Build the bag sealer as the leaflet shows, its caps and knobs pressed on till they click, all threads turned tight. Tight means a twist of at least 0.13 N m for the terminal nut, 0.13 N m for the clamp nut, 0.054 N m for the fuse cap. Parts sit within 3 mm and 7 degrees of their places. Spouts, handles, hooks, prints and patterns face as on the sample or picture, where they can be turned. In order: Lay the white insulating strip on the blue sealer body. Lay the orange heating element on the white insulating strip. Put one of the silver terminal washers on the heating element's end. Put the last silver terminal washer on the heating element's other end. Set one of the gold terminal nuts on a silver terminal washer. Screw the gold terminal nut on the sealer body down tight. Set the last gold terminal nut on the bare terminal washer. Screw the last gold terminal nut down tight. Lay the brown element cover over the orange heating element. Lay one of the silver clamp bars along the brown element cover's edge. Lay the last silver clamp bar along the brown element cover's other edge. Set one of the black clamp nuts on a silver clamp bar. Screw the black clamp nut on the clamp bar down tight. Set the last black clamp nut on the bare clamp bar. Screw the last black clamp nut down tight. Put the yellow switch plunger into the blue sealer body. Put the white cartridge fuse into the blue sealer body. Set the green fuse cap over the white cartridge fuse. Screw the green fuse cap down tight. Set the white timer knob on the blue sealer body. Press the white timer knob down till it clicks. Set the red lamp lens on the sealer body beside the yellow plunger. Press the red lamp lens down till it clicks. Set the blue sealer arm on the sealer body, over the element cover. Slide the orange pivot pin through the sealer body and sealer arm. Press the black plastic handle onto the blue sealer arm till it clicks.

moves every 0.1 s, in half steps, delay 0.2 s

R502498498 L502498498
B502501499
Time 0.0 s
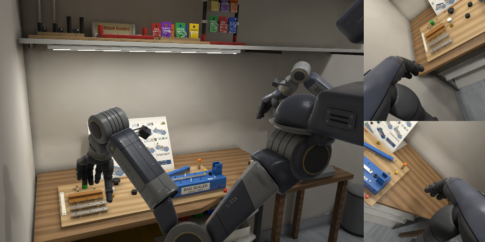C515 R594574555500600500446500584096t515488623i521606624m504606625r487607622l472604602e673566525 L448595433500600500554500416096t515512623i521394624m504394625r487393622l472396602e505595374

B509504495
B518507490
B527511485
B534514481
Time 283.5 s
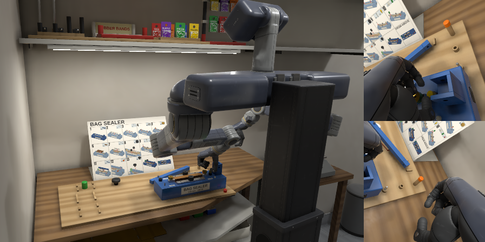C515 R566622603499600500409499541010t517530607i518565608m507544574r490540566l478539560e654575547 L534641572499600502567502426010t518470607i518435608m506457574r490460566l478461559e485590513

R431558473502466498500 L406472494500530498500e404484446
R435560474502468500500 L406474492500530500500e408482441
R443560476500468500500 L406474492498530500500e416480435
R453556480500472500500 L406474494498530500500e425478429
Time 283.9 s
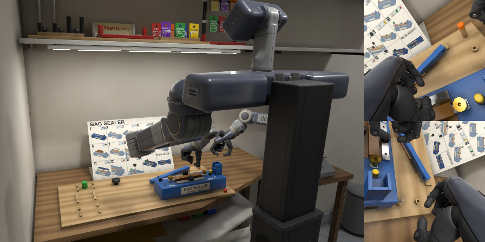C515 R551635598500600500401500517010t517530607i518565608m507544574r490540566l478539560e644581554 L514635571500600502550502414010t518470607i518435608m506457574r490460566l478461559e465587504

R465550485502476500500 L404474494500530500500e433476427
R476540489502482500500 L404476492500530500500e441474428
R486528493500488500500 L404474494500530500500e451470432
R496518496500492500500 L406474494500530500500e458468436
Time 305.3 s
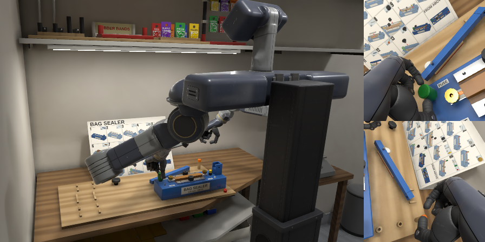C515 R537619603500600500403500526006t517532607i518561608m507543574r490540566l479539559e633573566 L480641553505600503543501409018t517476607i518432608m506455562r490457556l478458551e443592462

Lm500501507r500501503l501502505
Lm500500505r500500502l500500504
Lr500500502l500500503
hold
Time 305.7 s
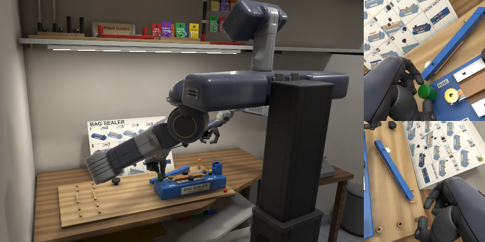C515 R537619603500600500403500526006t517532607i518561608m507543574r490540566l479539559e633573566 L480641553505600503543501409016t517475607i518432608m506457572r490460561l479461556e443592462

Lr500500502l501500502
Lm500500501r500500502
L494500496r500500502
L482502489r500500502l500500501e493490486
L483504481
L497502478
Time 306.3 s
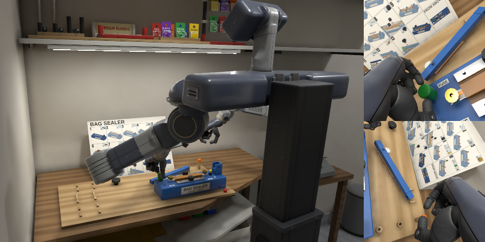C515 R537619603500600500403500526006t517532607i518561608m507543574r490540566l479539559e633573566 L480641552505600503542501409016t517475607i518432608m506457574r490460565l479461559e443592461

L513500486
L522498507
L532498513
L546500502i500501500
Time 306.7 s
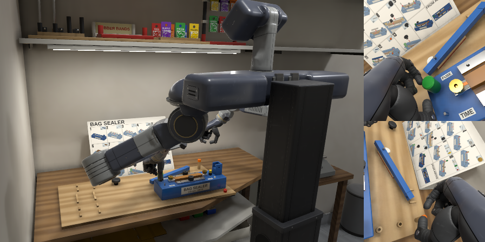C515 R537619603500600500403500526006t517532607i518561608m507543574r490540566l479539559e633573566 L478642549505600503543501410016t517475607i518432608m506457574r490460566l479461560e442591458

L534500505
L501500528i500506499e501492532
L475498531i500503499
L472498503i500501500
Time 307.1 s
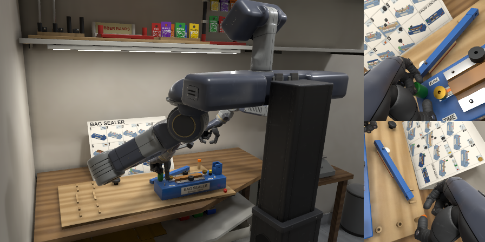C515 R537619603500600500403500526006t517532607i518561608m507543574r490540566l479539559e633573566 L485642552505600503543501409018t517475607i517430608m506457574r490460566l479461560e445594464

L466498489i500499500
L454498496t499498499
L464498491t498497498
L497500470t498495497
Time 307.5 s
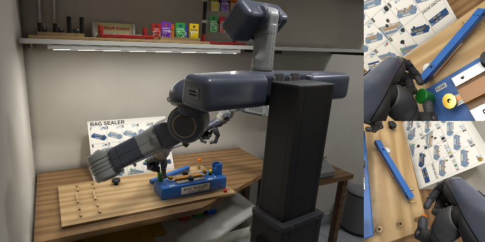C515 R537619603499600500403499526006t517532607i518561608m507543574r490540566l479539559e633573566 L480642554505600503542500409018t519477608i517432608m506457574r490460566l479461560e443592463

L525502467e501506484
L530500493t500499500
L534498507t500501501
L544498498
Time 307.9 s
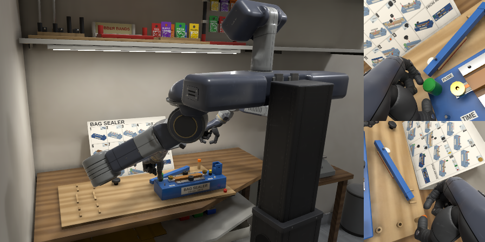C515 R536619603500600500403500526006t517532607i518561608m507543574r490540566l479539559e633573566 L478642550505600503543501410015t517474606i517431608m506457574r490460566l479461560e442592458

L534498505
R500498496 L501500530i501506498
L475498531
L472498501i500501500e490488490
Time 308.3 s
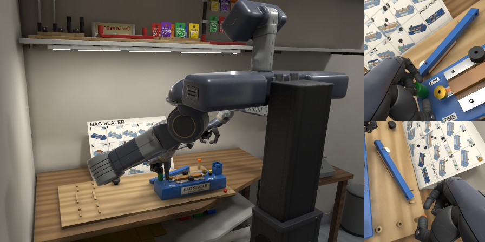C515 R537619603500600500403500526006t517532607i518561608m507543574r490540566l479539559e633573566 L485642552505600503542501409017t517475606i517429608m506457574r490460566l479461560e445594464

L466500487e487486475
L452500496
L464498493t499497499
L497498470
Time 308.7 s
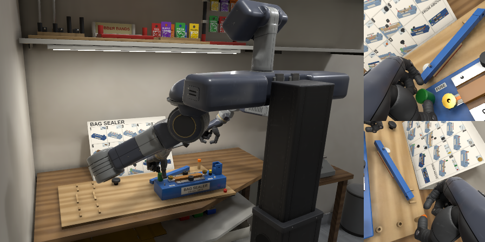C515 R537619603499600500403499526006t517532607i518561608m507543574r490540566l479539559e633573566 L480642554505600503542500409018t518477607i517432608m506457574r490460566l479461560e443592463

L525502467
L530500493
L534498507
L544498498
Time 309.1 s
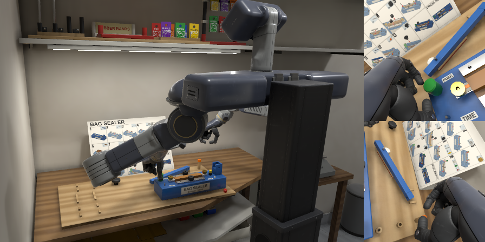C515 R536619603500600500403500526006t517532607i518561608m507543574r490540566l479539559e633573566 L478642550505600503543501410015t517475606i517432608m506457574r490460566l479461560e443592458

L534498505e505502526
L501500530e499490534
L475498531i500503499
L472500501i500500499
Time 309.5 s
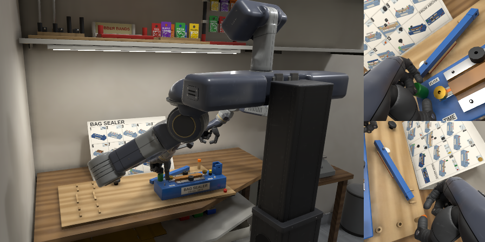C515 R536619603500600500403500526006t517532607i518561608m507543574r490540566l479539559e633573566 L485642552505600503543501409016t517474606i517430608m506457574r490460566l479461560e445594464

L466500487
L452500494t497500500i500499500
L456500488t494499499
L481502463t492497499
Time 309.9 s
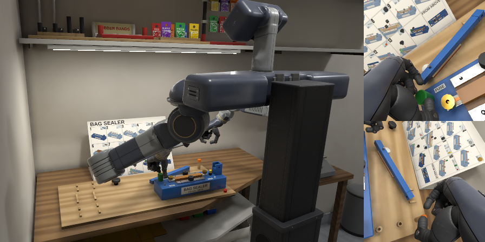C515 R537619603499600500403499526006t517532607i518561608m507543574r490540566l479539559e633573566 L481642555505600503542501409017t522476607i517432607m506457574r490460566l479461560e444593464

R494500498500500498500 L507500466t491495497e499504478
L526500493t498498499
L536498507t500499500
L546498500t502501500
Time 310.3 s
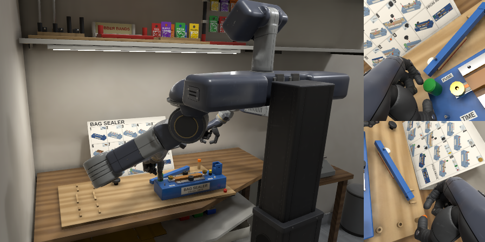C515 R536619602500600500403500526006t517532607i518561608m507543574r490540566l479539559e633573566 L478642550505600503543501410016t517475606i517431607m506457574r490460566l479461560e443593458

L536498505i500502500
L503500530i501506499
L475498531
L470498501i500501500e488486490
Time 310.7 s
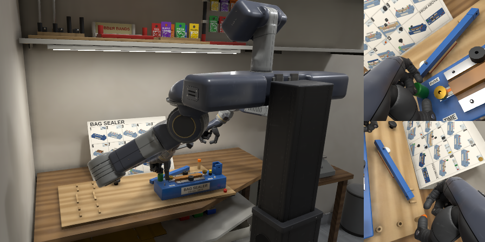C515 R537619603500600500403500526006t517532607i518561608m507543574r490540566l479539559e633573566 L485642552505600503543501410017t517475606i517429608m506457574r490460566l479461560e445595463

L466500487
L454500496t498498500i500499500
L456500494
R496500500 L477498481t493495498
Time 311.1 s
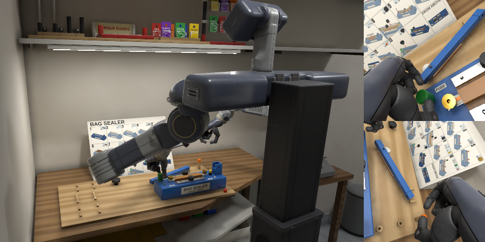C515 R537619603500600500403500526006t517532607i518561608m507543574r490540566l479539559e633573566 L480642555505600503542500409018t521477607i517432608m506457574r490460566l479461560e444593463

L509500478t496495498
L530500493t499499500
L530498505t501501500
L518498503
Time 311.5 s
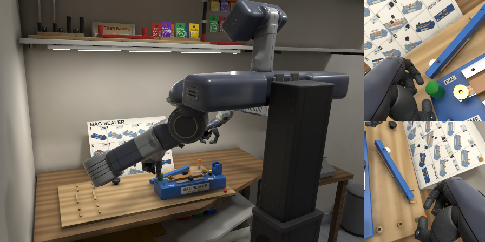C515 R536619603500600500403500526006t517532607i518561608m507543574r490540566l479539559e633573566 L476642552505600503543501410015t516474606i517431608m506457574r490460566l479461560e443593459

hold
hold
hold
hold
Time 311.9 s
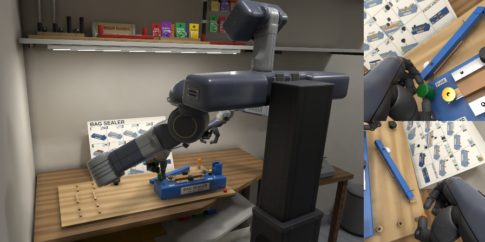C515 R537619603500600500403500526006t517532607i518561608m507543574r490540566l479539559e633573566 L481642553504600503543501410016t517475606i517431608m506457574r490460566l479461560e444594462

L498498500
L498498502
L498500502
hold
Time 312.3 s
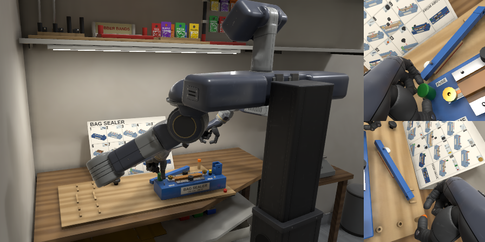C515 R536619603500600500403500526006t517532607i518561608m507543574r490540566l479539559e633573566 L480642553505600503543501410016t517475606i517431608m506457574r490460566l479461560e444594462

hold
hold
Lt501495500i501505500
hold
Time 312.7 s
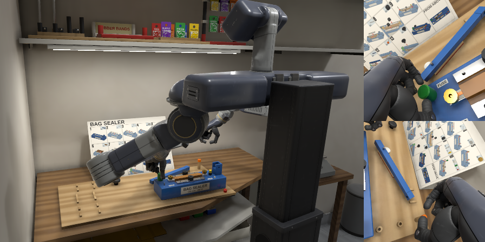C515 R537619603500600500403500526006t517532607i518561608m507543574r490540566l479539559e633573566 L480642553505600503543501409016t517475606i517431608m506457574r490460566l479461560e444594462

Li501505500
Lt500502500i500505500
Lt500500499i500502499l500500499
Lt500496498i500505497m500500497r500500497l500500498
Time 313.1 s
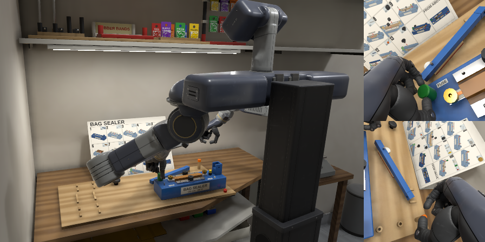C515 R537619603500600500403500526006t517532607i518561608m507543574r490540566l479539559e633573566 L480642553505600503543501409011t517472607i518435608m506457574r490460566l479461560e444594462

Lt501494498i501505497l501500497
Lt500497499i500502499m500500497r500500497
L500498498500504500500t500499499m500500497r500500497l501499497e494490502
L500498498500512500500m500500497r500500497
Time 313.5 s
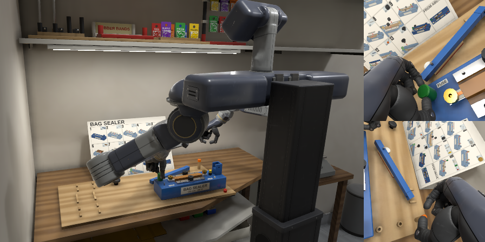C515 R537619603500600500403500526006t517532607i518561608m507543574r490540566l479539559e633573566 L480642553505600503543501410010t517472606i518437608m506457572r490460563l479461557e444594462

L498498498500520500500m500500497r500500497l500500498
L498498498500526500500m500500497r500499498l500500498
L498498498500532500500t500497499i501505498r500499498
L500498500500534500500e478464493
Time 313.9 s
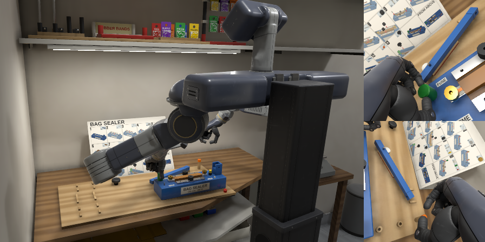C515 R537619603500600500403500526006t517532607i518561608m507543574r490540566l479539559e633573566 L480642553505600502532500405011t518472606i518436608m506457568r490460560l479460555e442591461

L502498500500534500500m500499498r499499499l500499499
L502498500500534500500
L502498500502534498500
L502498498502528498500
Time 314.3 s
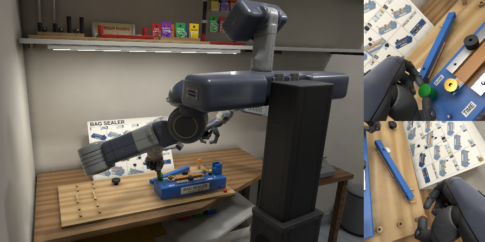C515 R536619603500600500403500526006t517532607i518561608m507543574r490540566l479539559e633573566 L479642553505600500507500400010t518471606i518436608m506456566r490459559l479459553e438584459

L502498498500520500500t498497499r500499499
Li501506498l500500499
L502498498t498496498i501506497m500499499r500499498
Lt498495498i501507497m500499498
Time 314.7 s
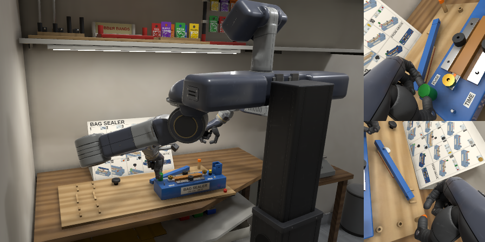C515 R536619603500600500403500526006t517532607i518561608m507543574r490540566l479539559e633573566 L480642554505600500488500401011t519471606i518436608m506456565r490458558l478459553e436578459

Lt498494497i501508496l500499499
Li502509496
hold
L504498498
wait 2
Lt499496498i501506497
Lt500499500i500502500
Lt500501500i500499500
